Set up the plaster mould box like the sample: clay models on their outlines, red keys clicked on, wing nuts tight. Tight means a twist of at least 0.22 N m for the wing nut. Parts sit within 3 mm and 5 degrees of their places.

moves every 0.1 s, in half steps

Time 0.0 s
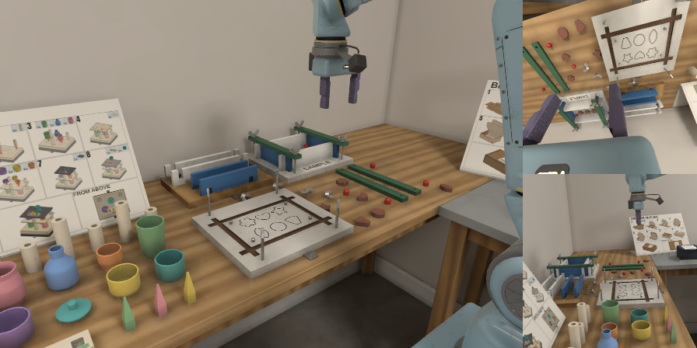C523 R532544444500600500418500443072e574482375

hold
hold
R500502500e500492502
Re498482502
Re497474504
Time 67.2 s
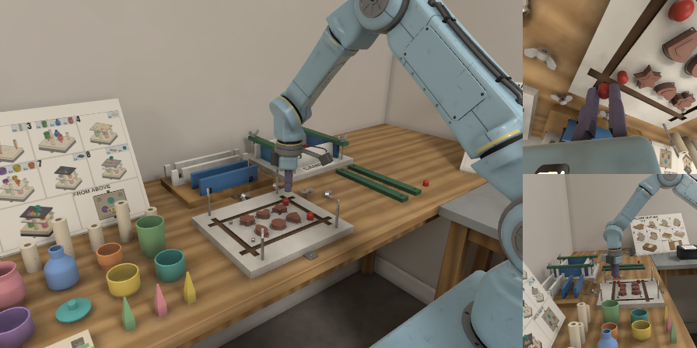C523 R513602465501600500483500401014e550495417

R416500426
R420500428e445498455
R418500426e446500453
R420500426
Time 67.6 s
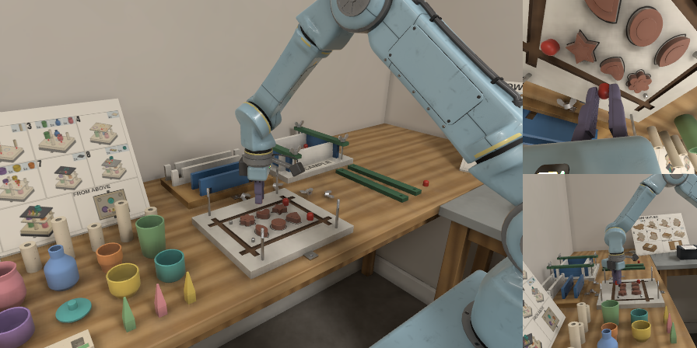C523 R494602448501600500484500401014e538495408

R423502431
R441512446
R465528467
R486526487
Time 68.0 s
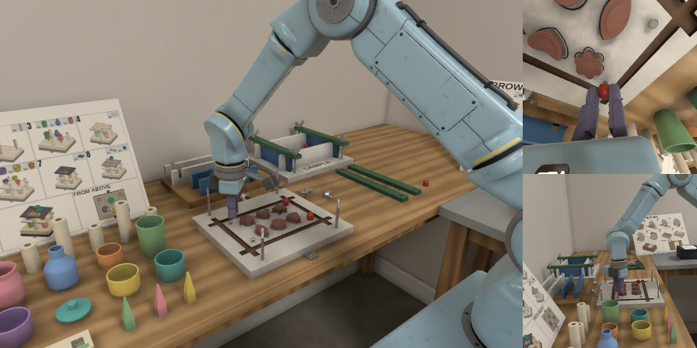C523 R482605437501600500484500401014e530497402

hold
R500502500
hold
hold
R499500504
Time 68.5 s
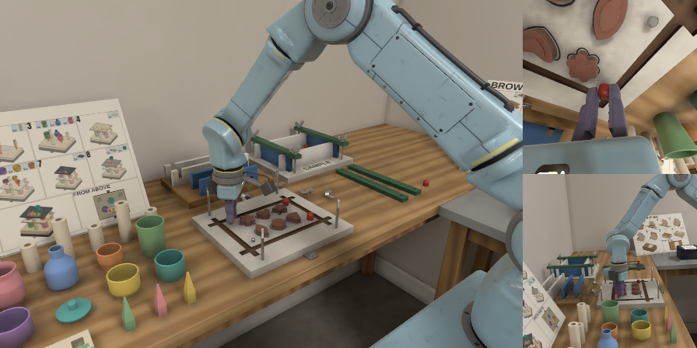C523 R481606436501600500484500401014e529498402

R496502509
R496506509
R499510504
R500512500
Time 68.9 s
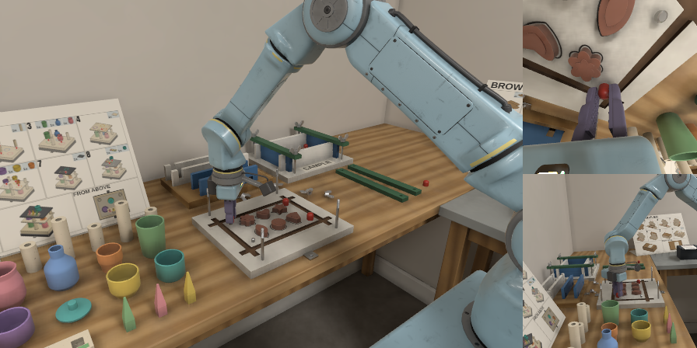C523 R481607438501600500484500401014e528500403

R500512500
R500510500
R500512500
R500514500
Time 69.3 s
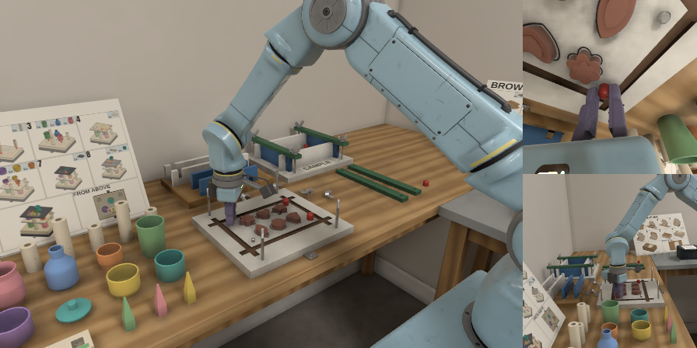C523 R481608438500600500484500401014e528500404

hold
R500510500
R500504500
R500500500
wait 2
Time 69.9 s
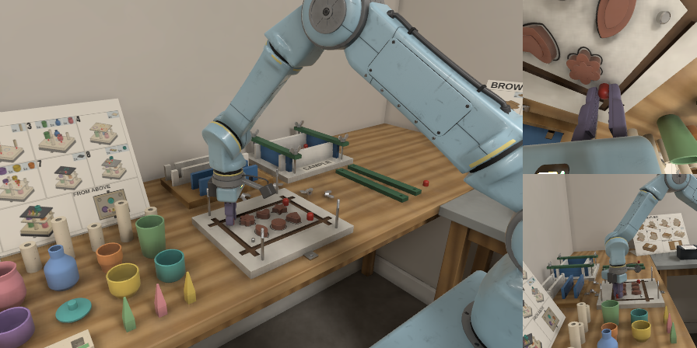C523 R481608438501600500484500401014e528500404

R500500500500500500510
R500500500500500500507
hold
hold
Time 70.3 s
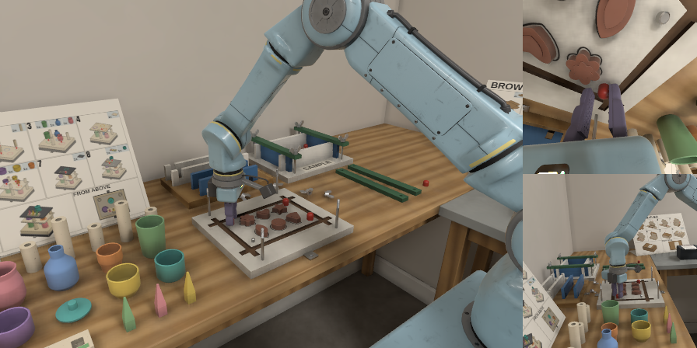C523 R481608437501600500484500401022e528500404

R500496502
R500486500
R506474503
R532470514
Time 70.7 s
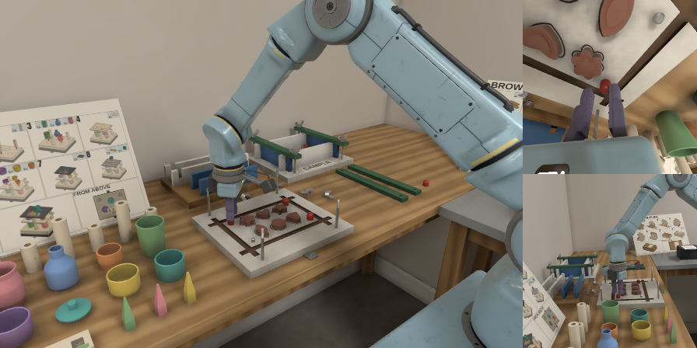C523 R482605438501600500484500401022e529499403

R560474527500500500504
R585484538
R596494542
R602500545
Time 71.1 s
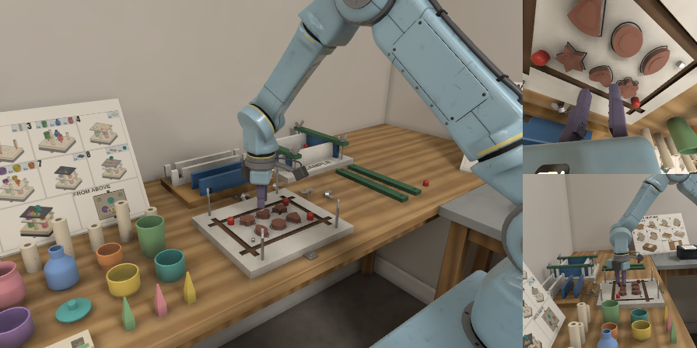C523 R501602446500600500484500401026e540492407

R603500547
R601498547
R603498547
R605500548
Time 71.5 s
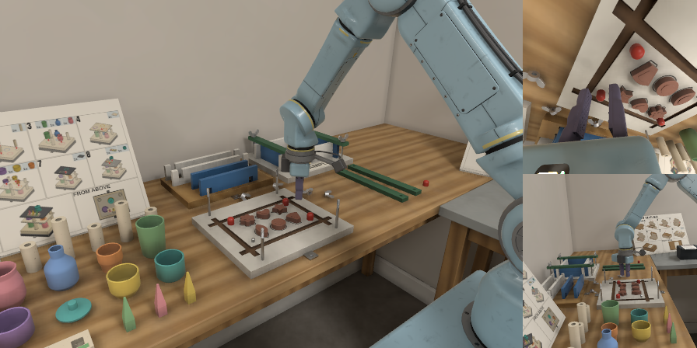C523 R524601457500600499484500401026e554489413

R605500548
R605500548
R603498547502500498500
R601498547
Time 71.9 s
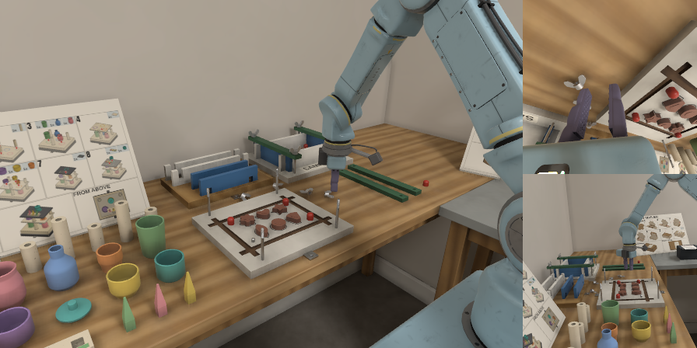C523 R547601467501600500484500401026e567488418

R603498547
R603500547
R603500547
R602500545
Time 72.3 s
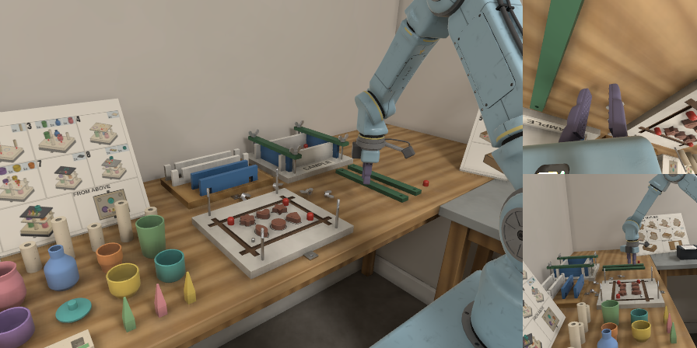C523 R570601477501600500484500401026e581489423

R603498547500502500500
R603498547
R603500547
R603498547
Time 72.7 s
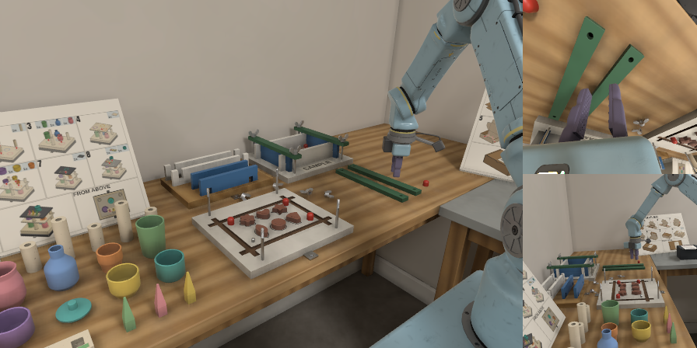C523 R592601488501600500483500401026e595493427

R603498547502500500500
R602498545
R592502541
R562514530
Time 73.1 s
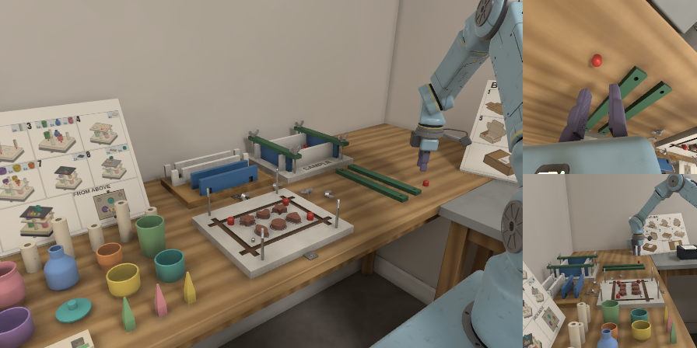C523 R613601497501600500483501401026e607500431

R536520517
R515514507
hold
hold
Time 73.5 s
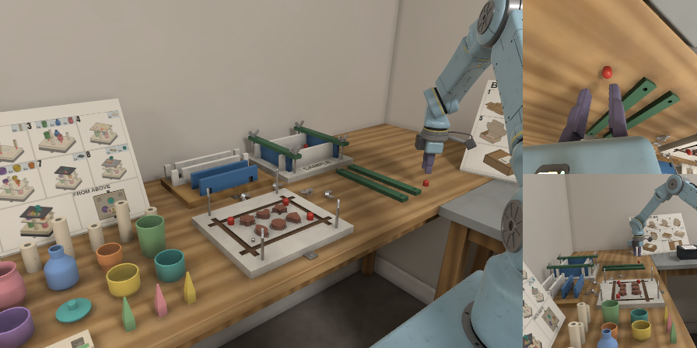C523 R616603498501600500484501401026e610503433

R501516494
R504532491498500500500
R503538492
R501534496
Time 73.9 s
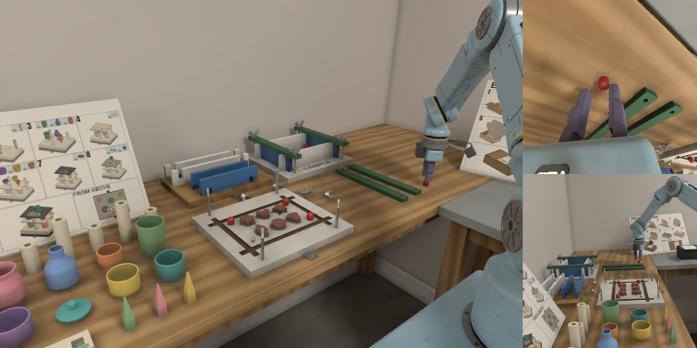C523 R617610497501600500484500401026e611505434

R500526498
R502516502
R502506502
R500502502
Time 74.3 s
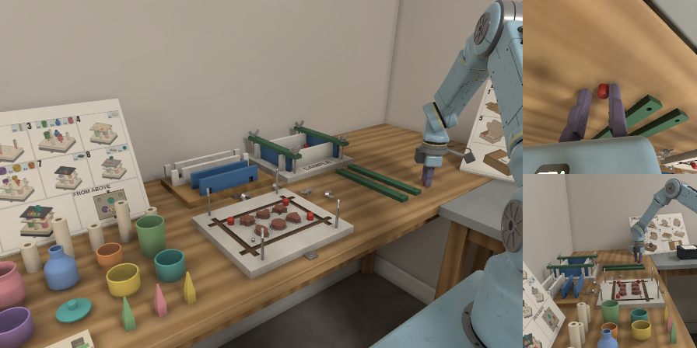C523 R617613497501600500484500401026e611508436

R500500500500500500474
R500500500
hold
hold
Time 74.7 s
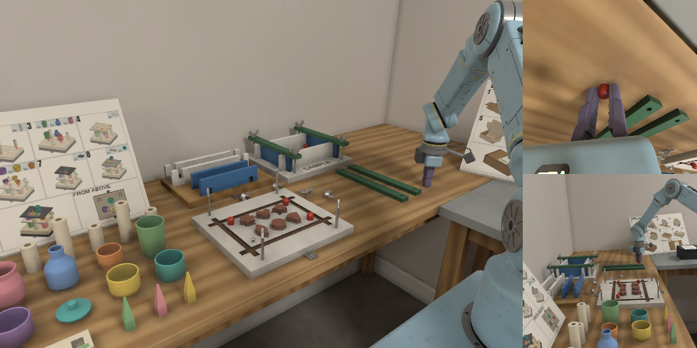C523 R617613497501600500484500401015e611508436

hold
hold
hold
hold
R500480500
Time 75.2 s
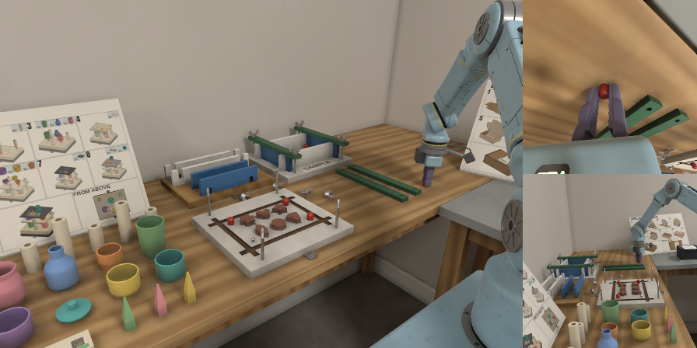C523 R617613497501600499484500401014e611508436

R494460497
R469458480500496500500
R438472460500492500500
R416484446500490500500
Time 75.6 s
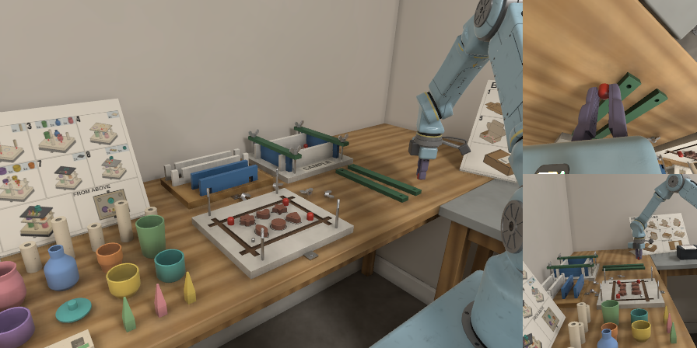C523 R608605491501600500487500401014e607500431

R411492441500488500500
R409498441498488500500
R407498440498490500500
R409496441500490500500
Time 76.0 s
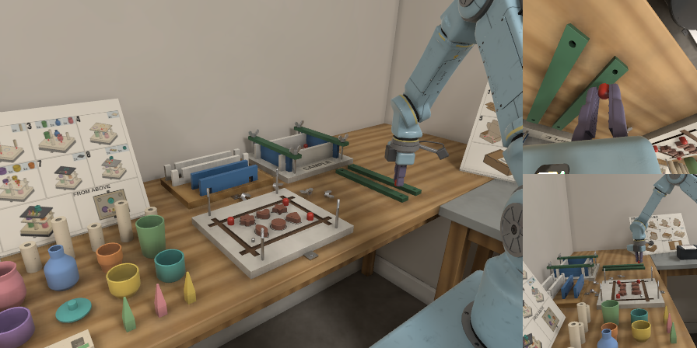C523 R587604478501600500496500400014e596492426

R409496441500488502500
R408498438500488502500e442476475
R409498441500488500500
R408498438498488500500
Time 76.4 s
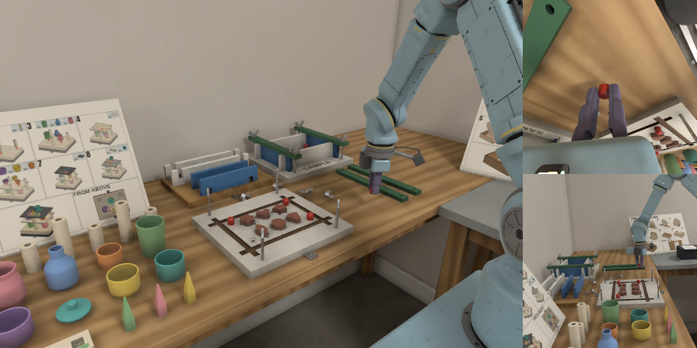C523 R567604465501600500505500400014e584486420

R408496438498488500500
R407498440500488500500
R409496441500488500500
R411498441500490500500
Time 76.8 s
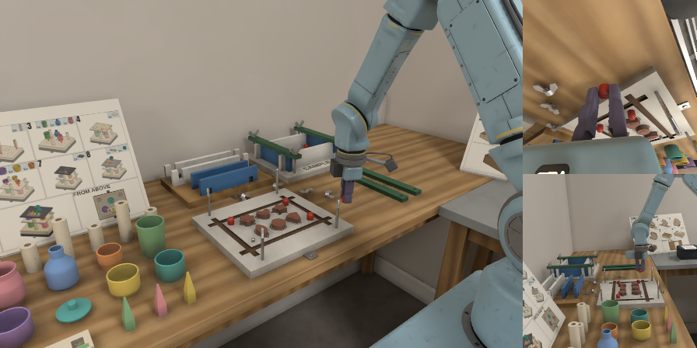C523 R547603451501600500514500401014e571483414

R408498438500490500500
R409496441500488500500
R409496441498488500500
R407498440498488502500
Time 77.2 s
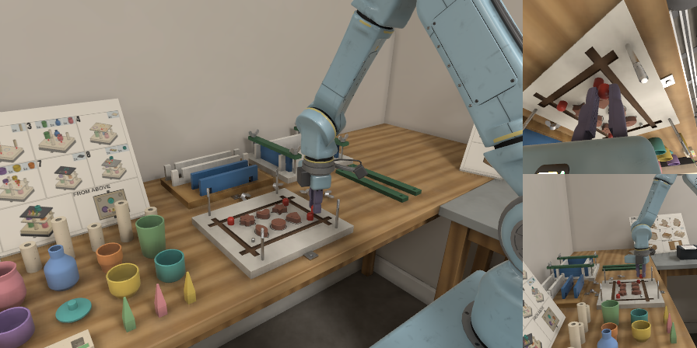C523 R526602438501600499523499403014e559482408

R407498440500488502500
R409498441500488500500
R409498441500488500500
R411498441500490500500
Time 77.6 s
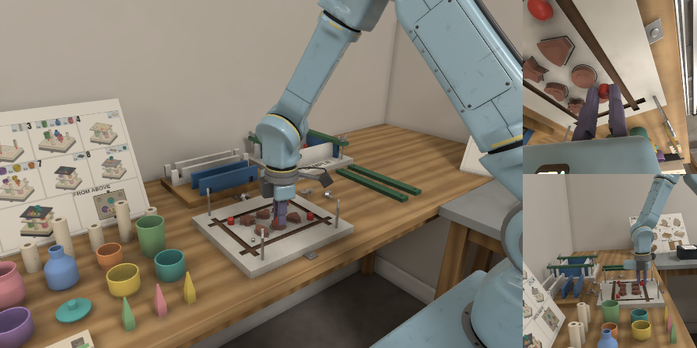C523 R506602425501600500532500405014e547484401

R416502446500490500500
R444518463
R473528483500496502500
R491520494
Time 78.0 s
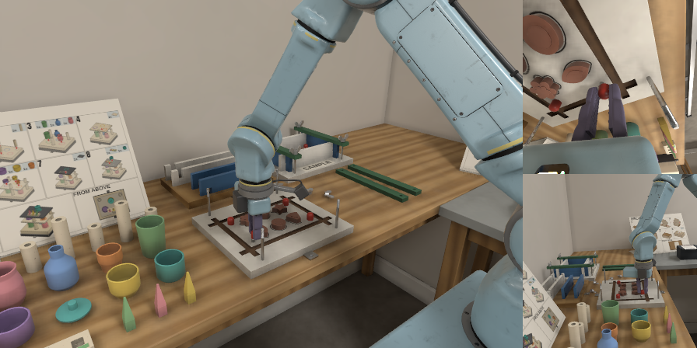C523 R495606418501600500536500407014e538487398

R498506498500500500500
hold
hold
R497502506
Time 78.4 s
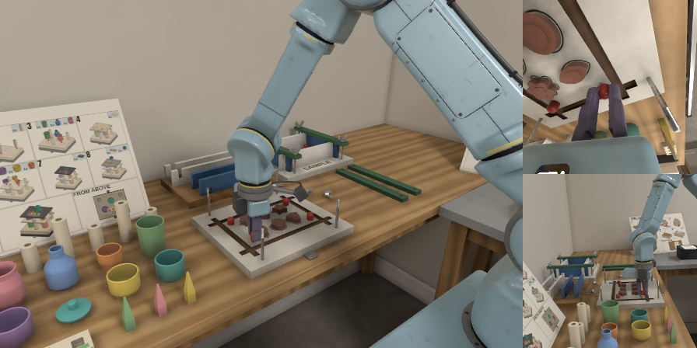C523 R495606418501600500536500407014e537488398

R494504511
R496510509
R500512502
R500512500
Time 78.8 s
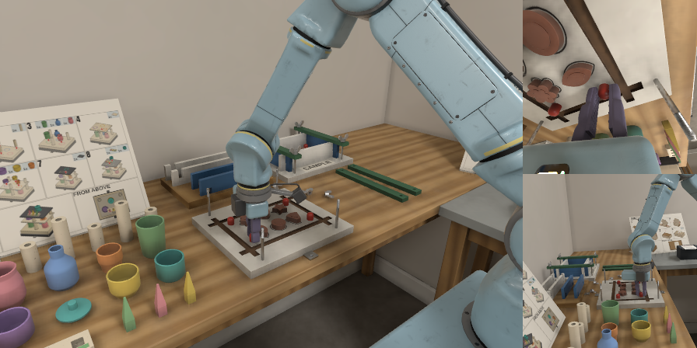C523 R495608419501600500536499407014e536490399

R500510500
R500510500
R500514500
hold
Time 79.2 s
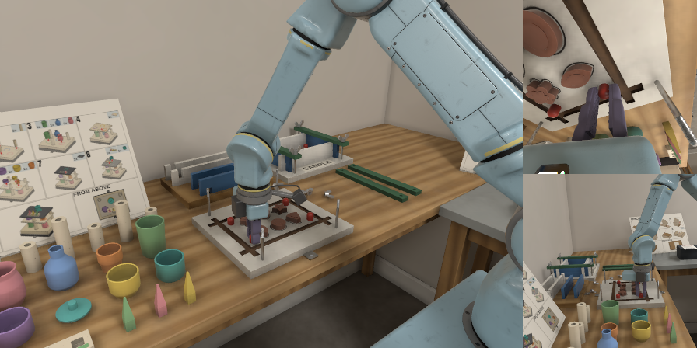C523 R495608419500600500536500407014e536490399

hold
R500506500
R500500500
hold
R500498500
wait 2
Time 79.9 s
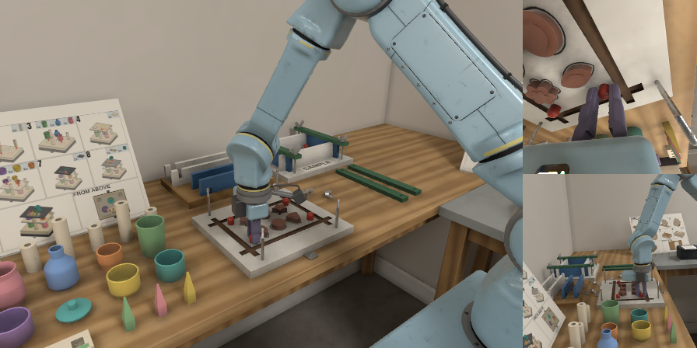C523 R495608419501600500536500407014e536490399

R500498500500500500510
R500498500500500500507
hold
hold
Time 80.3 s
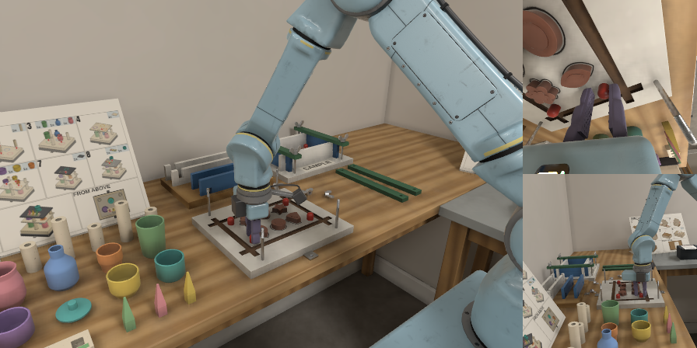C523 R495608419501600500536500407021e536490399

R500494500
R500480500
R499466506500508498500
R499456518501520496500
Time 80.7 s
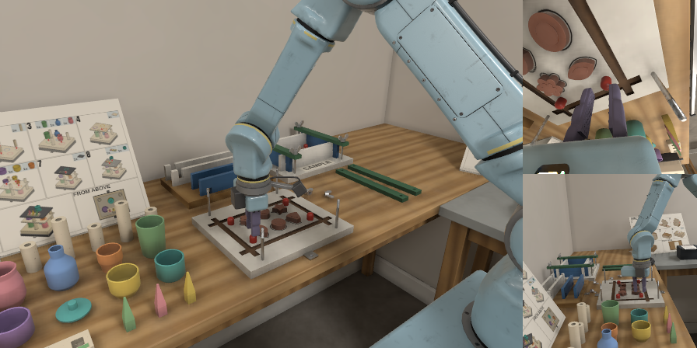C523 R495603420502600500531500405021e538488398

R496464532501534494497
R496480544502550490500
R494494554500560488500
R496498556500562488500
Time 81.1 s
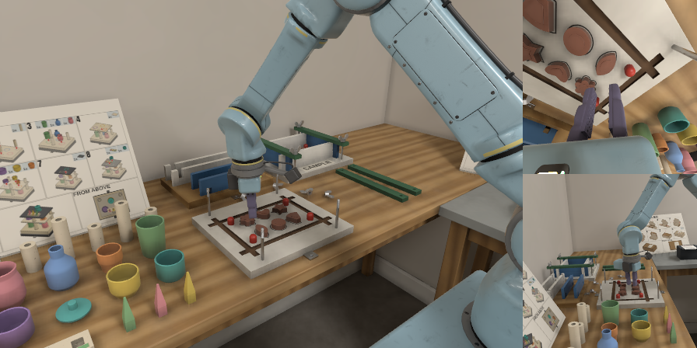C523 R494599431509600499493499400018e536488397

R496496554498562487500
R495496552498560489500
R494498554496560489500
R495498552494560489500
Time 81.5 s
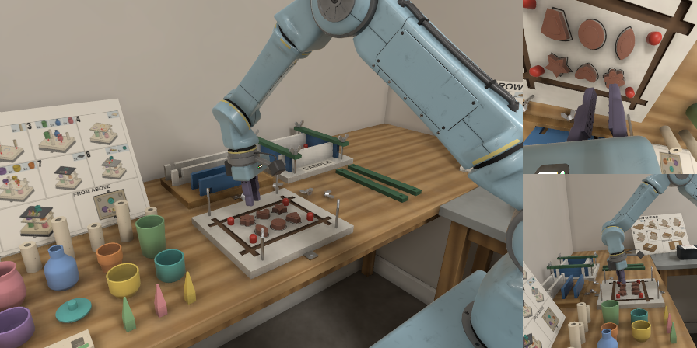C523 R493598441514599492453500412018e531495401

R495498552494560491500
R495496552493560493500
R494496554491560492500
R493496552491560494500
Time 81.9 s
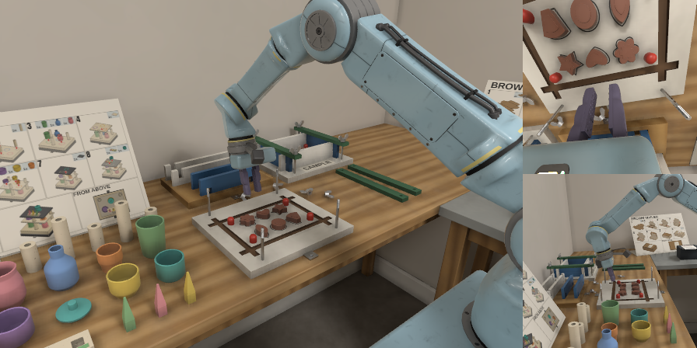C523 R491597454514597478415500447018e528505409

R492496553491560494500
R491496551489560496500
R490498553488562498500
R490496553488560500500
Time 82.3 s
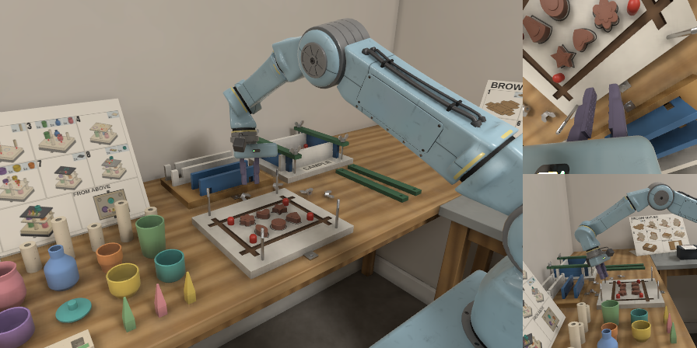C523 R489596465503594466400500492018e529515418

R490496555488560500500
R488496553489560502500
R488496553489560504500
R490496557489562504500
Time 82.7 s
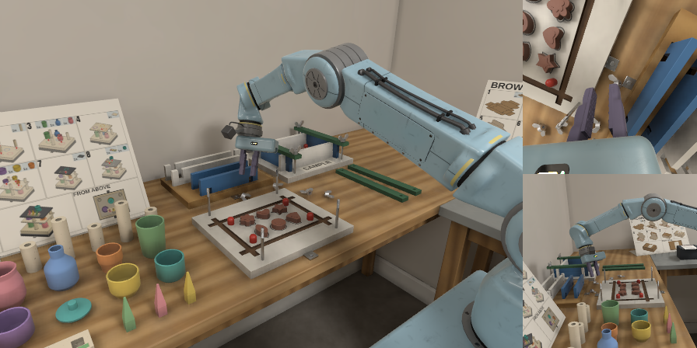C523 R487595477485591461407500537018e532526427

R490496557489562506500
R488494557491560506500
R488494557492560509500
R487498561492562509500
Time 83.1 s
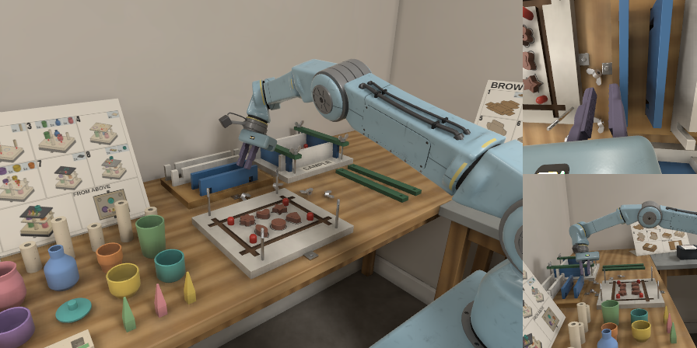C523 R484594490463587467434500575018e537534434

R489494561494562511500
R489496561496562511500
R489494559496562511500
R489494561498562512500
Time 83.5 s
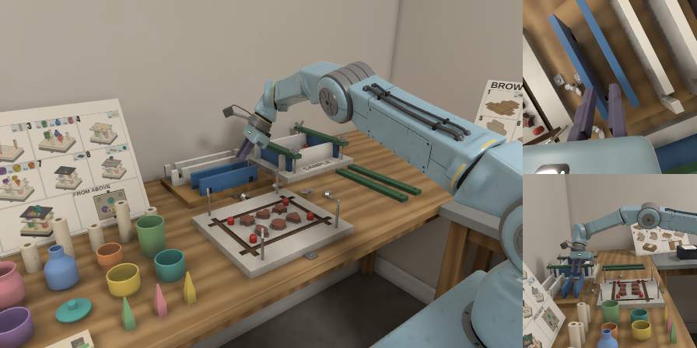C523 R481593503445582486476500597018e540535436

R490494563500560512500
R492494564500560510500
R494496566502562511500
R492496564504562511500
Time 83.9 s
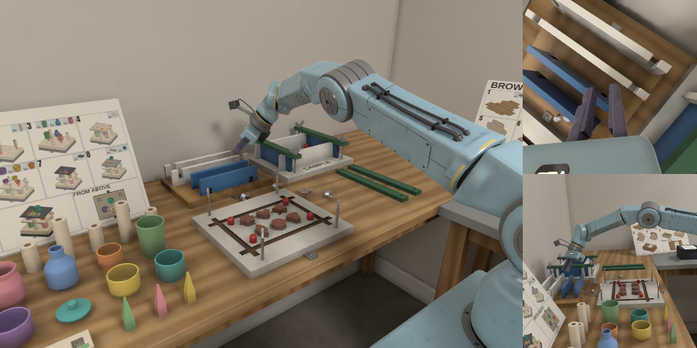C523 R480592517438577513521500598018e540534436

R494494564504564511500
R494496564506562511500
R497496562508560510500
R499496559509558508500
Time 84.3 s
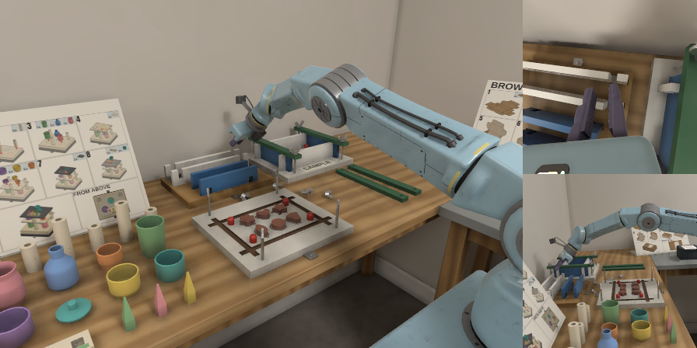C523 R479591531445571544563500578018e536536434

R499500551509552506500
R499508540507540505500
R499514526506524503500
R500508512504512501500
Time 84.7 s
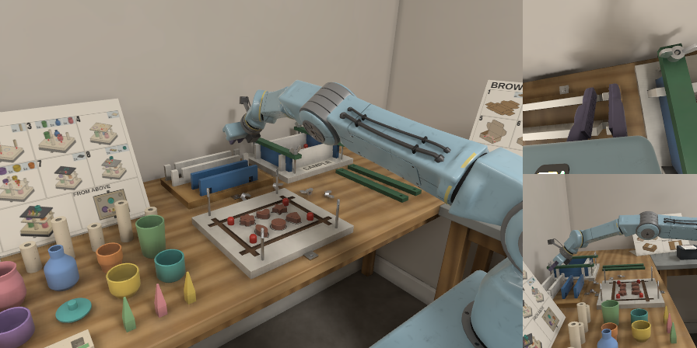C523 R479593538456567560581500559018e532545433

hold
R500500500
hold
R502506498
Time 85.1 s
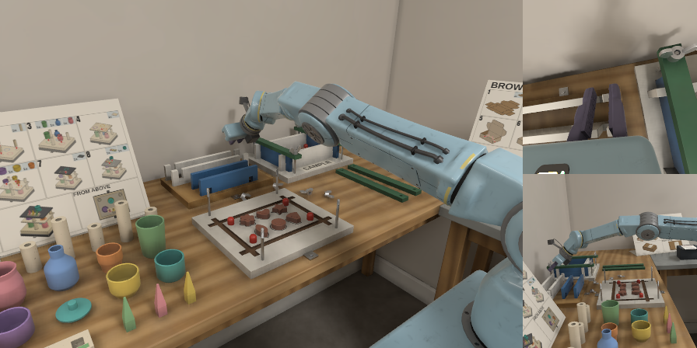C523 R478593538457567560581499559018e531546433

R505516497500500498500
R507524497
R505526497
R502522498
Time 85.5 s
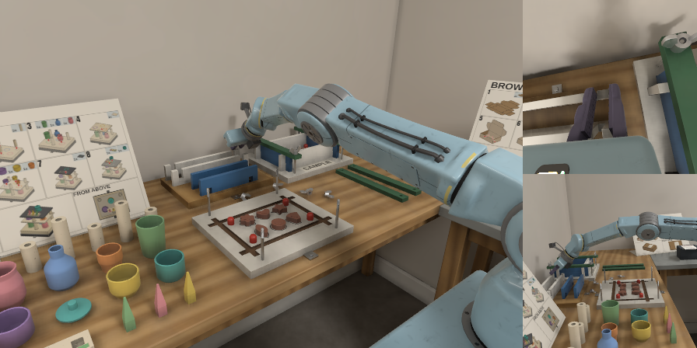C523 R479597538457567561581499559019e531546433

R500522500
R502528500
R502520500
R500516500
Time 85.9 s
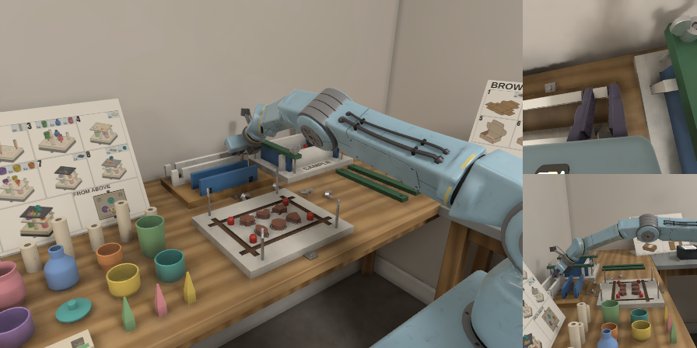C523 R480601538457567561581499559019e531548433

hold
hold
R500498500500500500481
hold
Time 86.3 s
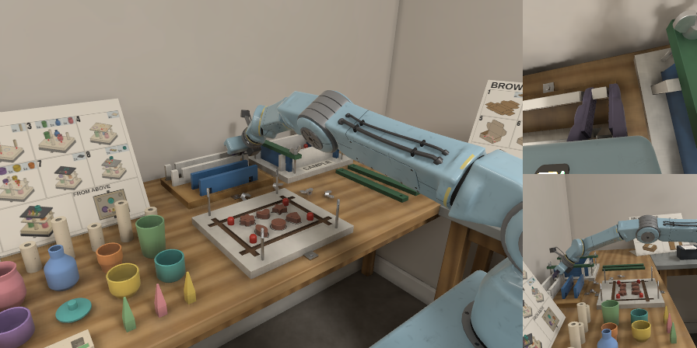C523 R480603538457567560581499559017e531549433

hold
hold
hold
hold
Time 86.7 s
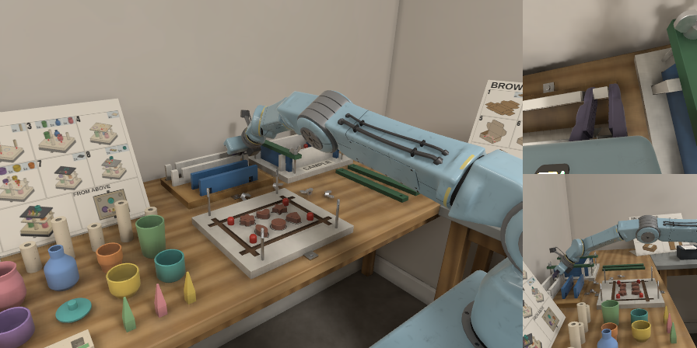C523 R479603538457567560581499559016e531549433

hold
hold
R502482500
R500462500
R502436498
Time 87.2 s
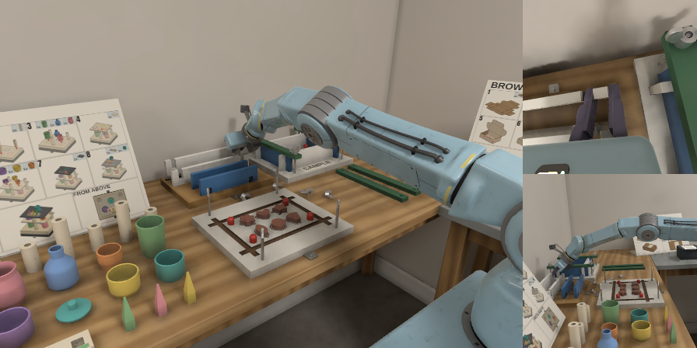C523 R480597538458567561581498559016e531547433

R503428494e495454485
R512444478e487434471
R522468459
R527478452
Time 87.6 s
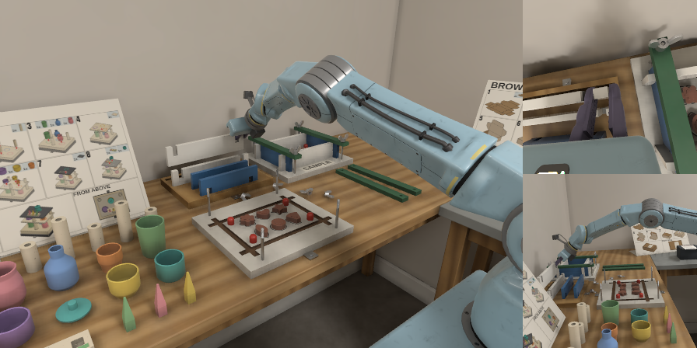C523 R483586532457567561581498559016e529532427

R530478445
R539480434
R546478425
R547478423
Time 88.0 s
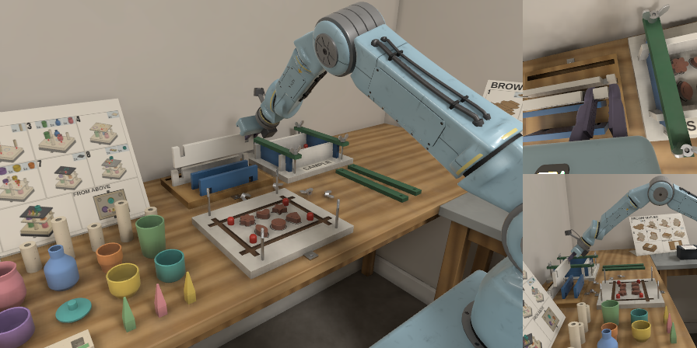C523 R492582517457567561581498559016e535510420

R544480425
R544480425498500500500e528430456
R552478416e502436433
R555478408
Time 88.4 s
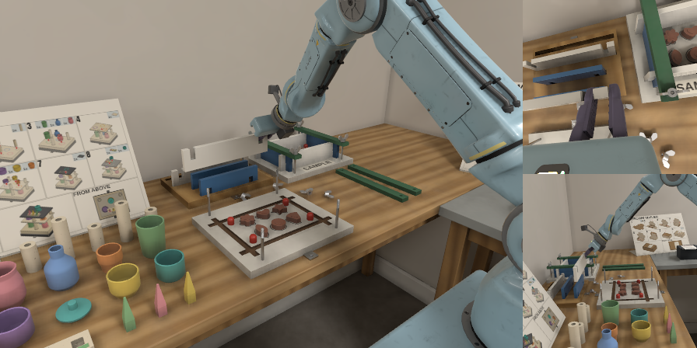C523 R502577500457567560581498559016e542493409

R560482407
R557496411
R554522416
R547550429
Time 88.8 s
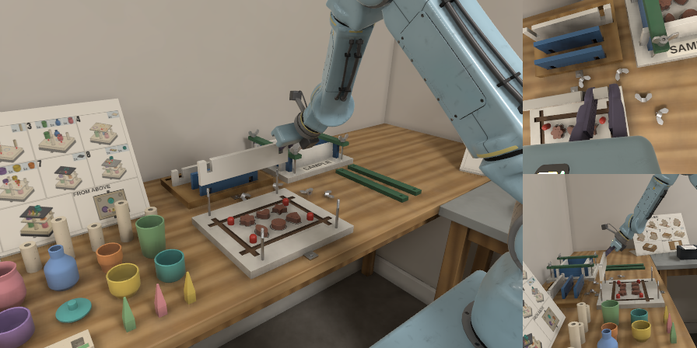C523 R515579480457567560581499559016e540484395

R533574451
R521584473
R510570488
R505544497
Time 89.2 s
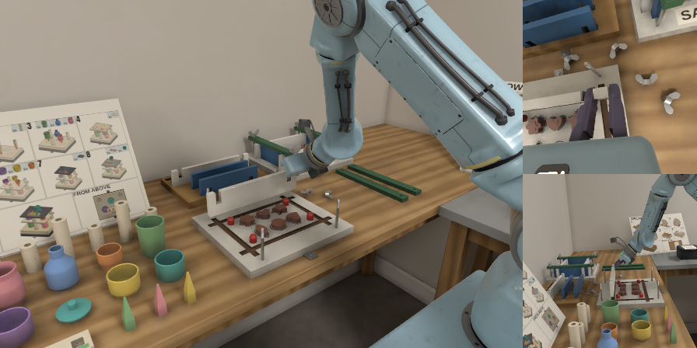C523 R519595474458567561581498558016e530493396

R500520498
R500506500
hold
hold
